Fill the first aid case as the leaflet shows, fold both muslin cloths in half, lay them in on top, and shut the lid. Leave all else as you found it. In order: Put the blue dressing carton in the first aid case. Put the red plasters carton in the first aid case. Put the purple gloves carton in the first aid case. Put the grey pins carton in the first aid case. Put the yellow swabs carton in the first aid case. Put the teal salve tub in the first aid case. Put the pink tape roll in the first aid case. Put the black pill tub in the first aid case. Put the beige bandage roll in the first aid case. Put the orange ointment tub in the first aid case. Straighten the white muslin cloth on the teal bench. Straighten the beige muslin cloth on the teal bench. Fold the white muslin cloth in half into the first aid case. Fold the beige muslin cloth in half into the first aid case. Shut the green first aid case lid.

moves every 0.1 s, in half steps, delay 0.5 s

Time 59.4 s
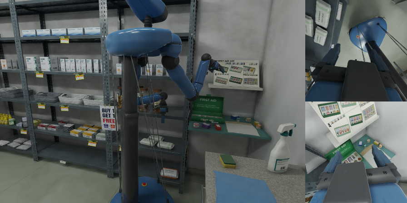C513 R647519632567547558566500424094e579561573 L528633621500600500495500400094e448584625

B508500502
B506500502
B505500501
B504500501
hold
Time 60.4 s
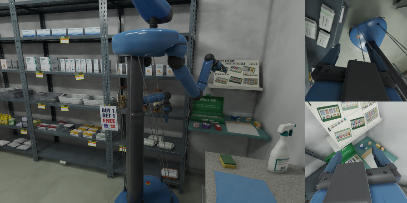C513 R655519639566547559567500426094e588561579 L536633627500600500496500400094e456584629

R511520491495496505500 L489500501
R515534483492494508500 L481500503500496500500
R521544477489492509500 L476500504500492500500
R526552474487488511500 L472502505500490500500
R531558471484488514500 L467502506500490500500
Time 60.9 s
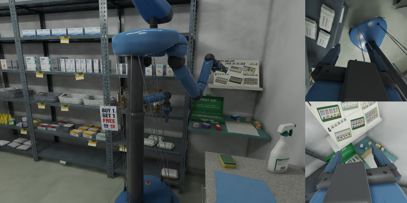C513 R655519639566547559567500426094e588561579 L536633627500600500496500400094e457584629

R531560469484488514500 L465502505500490500500
R529558470484488514500 L465502505500492500500
R526558472482488514500 L465502505500490500500
R524556471482488514500 L465502505500490500500
R522556471482488514500 L467502506500490500500
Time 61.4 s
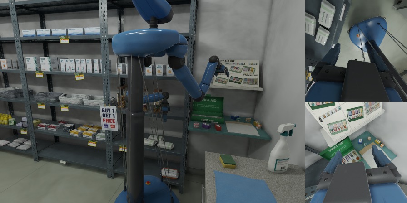C513 R660529635558557559572499431094e591562574 L530633628500600500502500400094e451582629

R524556471482488512500 L467502506502490501500
R522554473482488512500 L465502505502490501500
R519552474482490512500 L465502505500492500500
R519550474480490511500 L465502507500490500500
R519550474480488511500 L465502507500490500500
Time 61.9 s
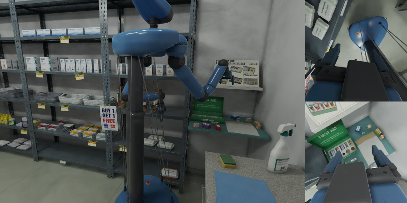C513 R667545627542573554580498440094e596561568 L521634630500600499511499401094e441577627

R517548476480488511500 L465502505500490500500
R515546475480490511500 L465502505500490500500
R515546475478490511500 L465502505500490500500
R515544475478490511500 L467502506500490500500
R512540478481490509500 L469502506500492500500
